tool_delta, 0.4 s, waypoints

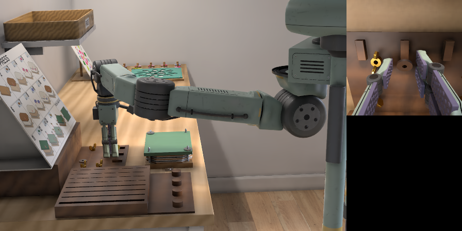R -211 568 1693, 0 100 0, 1 0 -100, 35. Base. Camera 587, -1 27 96, 100 3 0

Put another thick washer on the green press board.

R499501501500500500485 B500500500
